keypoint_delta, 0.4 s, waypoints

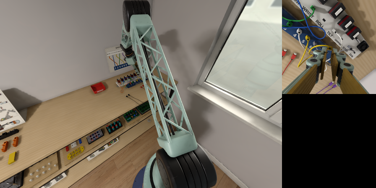R -34 620 1065, 31 92 22, 22 -29 93, 11. Base. Camera 751, 0 68 73, 100 0 0

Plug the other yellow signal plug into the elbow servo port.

R454513455394504519408518490 B500500500
